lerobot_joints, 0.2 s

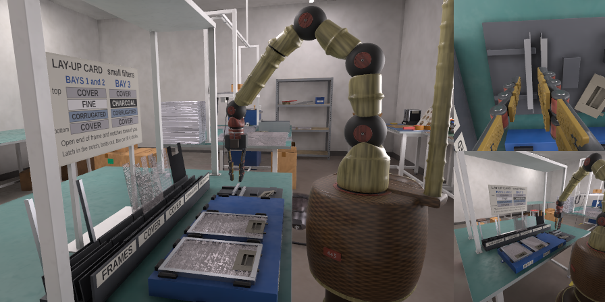R joints 70 3 38 100 0 39 -109, 195 -460 829, 0 -1 -100, -62 79 -1, 26. Torso joints 108. Base. Camera 1003 461 1152, -63 -76 -17, -77 64 -2
{"j1.pos": 70.4, "j2.pos": 3.4, "j3.pos": 37.8, "j4.pos": 99.7, "j5.pos": 0.1, "j6.pos": 38.6, "j7.pos": -108.6, "grip.pos": 19, "t1.pos": 108.0, "forward.pos": 0.0, "left.pos": 0.0, "turn_left.pos": 0.0}

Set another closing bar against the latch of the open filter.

{"j1.pos": 69.9, "j2.pos": 5.0, "j3.pos": 39.3, "j4.pos": 99.4, "j5.pos": 0.4, "j6.pos": 35.6, "j7.pos": -108.1, "grip.pos": 17, "t1.pos": 108.0, "forward.pos": 0.0, "left.pos": -0.1, "turn_left.pos": 0.0}
